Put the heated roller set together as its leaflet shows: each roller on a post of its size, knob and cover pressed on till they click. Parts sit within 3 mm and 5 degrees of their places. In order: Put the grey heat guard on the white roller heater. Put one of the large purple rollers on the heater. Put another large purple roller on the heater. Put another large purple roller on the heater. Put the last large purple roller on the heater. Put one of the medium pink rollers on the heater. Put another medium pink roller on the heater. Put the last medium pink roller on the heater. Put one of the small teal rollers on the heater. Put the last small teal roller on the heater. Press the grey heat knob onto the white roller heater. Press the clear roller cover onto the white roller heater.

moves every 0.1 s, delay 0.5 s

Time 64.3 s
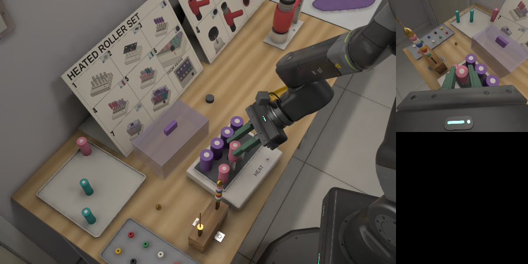C557 R516699366428565477469500595026e573572349

R500500499
R499500499
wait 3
R500504499
R500510499
R500514499
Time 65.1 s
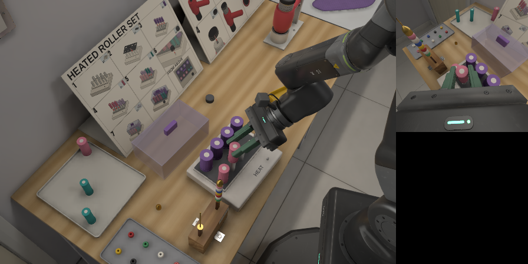C557 R516700366428565477470500595026e572572350

R500516499
R500520499
R500523499
R500519499
R500512499
R500505499
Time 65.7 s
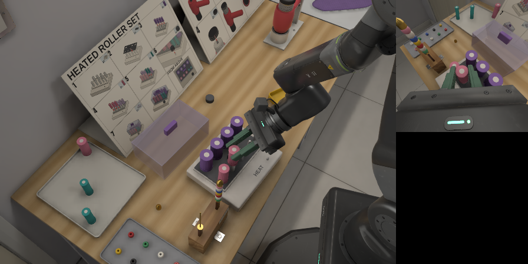C557 R516704366428566477470500595026e570575354

hold
hold
R499501499500500499514
R499501499500500499506
hold
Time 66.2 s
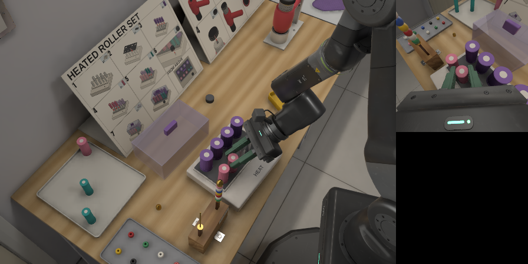C557 R516714366428565477470500595026e565582365

hold
R500495499
R501487499
R494479497500500501500
R481471493
R470470490500500501500
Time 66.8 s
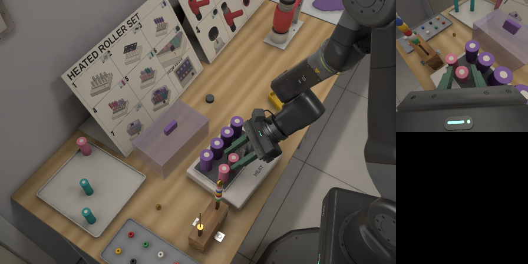C557 R516714366428566477470500595040e564582365

R462474488499501502500
R458478488499501502503
R456481488500500502500
R455483487500500502506
R455485487499501502500
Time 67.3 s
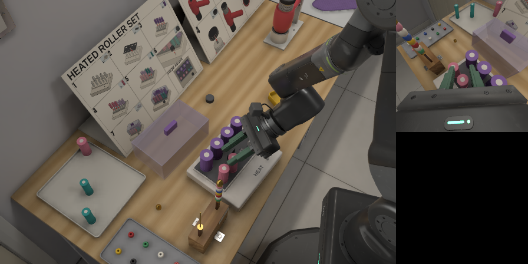C557 R510704365428565477469500595032e567575351

R455486487499501502500
R455488487499500502500
R454489487500500503500
R454489487500501503500
R455491487499501502503
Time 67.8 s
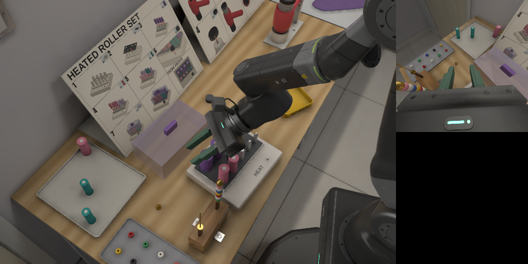C557 R488694359426563477470500595038e563573342

R456493487499500502500
R463496489500500502500
R475498492500501502500
R487500496
R495500498
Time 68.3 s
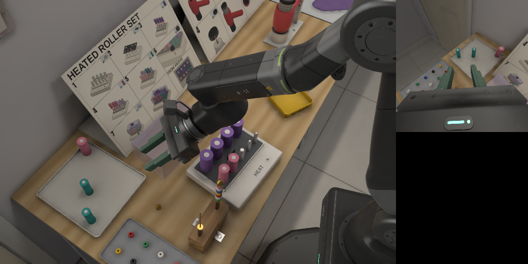C557 R460687351423560477471500596038e551576335

R500500500500500501500
hold
hold
hold
hold
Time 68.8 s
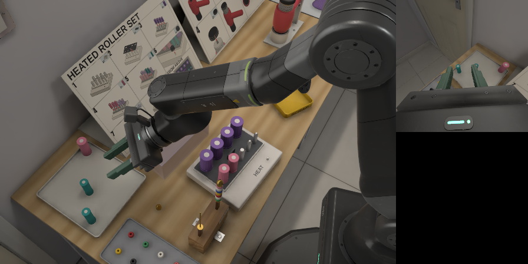C557 R445686347422558477472500596041e545579334

hold
hold
R502499499
hold
hold
R501499500
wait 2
R497499502500502500500
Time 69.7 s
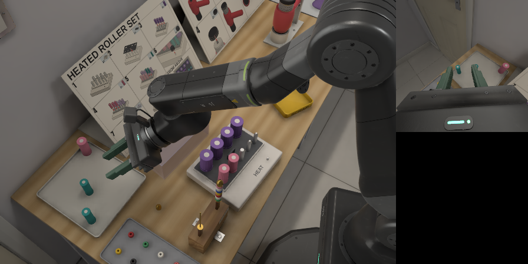C557 R444686347421557477472500596041e545579334

R489500508501505501500
R479502516501510503500
R469503523501516504500
R464504530502521504500
R462506535501525504500
R464509538500528503500
R469513538500530502500
